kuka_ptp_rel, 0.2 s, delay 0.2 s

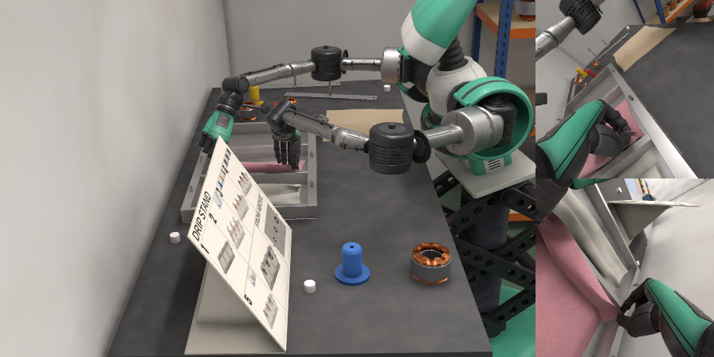R joints 106 29 -87 61 103 -51 -59, 738 -97 69, 43 -9 -90, 21 98 0, 0, tips 15 40 124, 16 55 125, 7 44 65, -10 42 58, -22 41 53. L joints 109 25 -92 84 122 -65 -54, 517 -42 50, 1 0 -100, 27 96 0, 0, tips 15 -46 122, 19 -58 125, 3 -58 125, -13 -52 121, -27 -54 109. Torso joints 143. Base. Camera 758 1527 845, -9 -88 -46, -99 14 -7

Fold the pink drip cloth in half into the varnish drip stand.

R: PTP_REL {A1 -0.47, A2 1.15, A3 0.28, A4 0.75, A5 0.03, A6 0.01, A7 -0.56}
L: PTP_REL {A1 -0.29, A2 -0.63, A3 -0.09, A4 -0.10, A5 -0.37, A6 0.47, A7 0.38}
